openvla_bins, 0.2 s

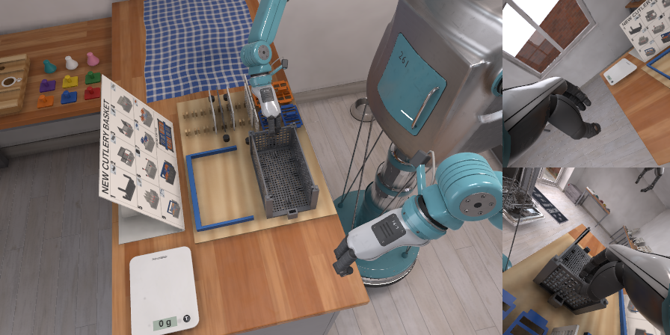R 64 -120 1171, 6 63 77, 22 74 -63, 14, tips 16 32 124, 21 61 125, 4 61 125. L 186 152 652, 5 56 83, 94 -30 15, 40, tips 15 -19 124, 21 -74 125, 4 -74 125. Base. Camera 1027, -5 -56 -83

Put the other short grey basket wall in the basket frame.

116 111 120 129 140 145 36 128 128 128 128 128 128 128 128 128 128 128 128 128 128 128 106 128 128 128 128 128 128 128 128 128 128 128 128
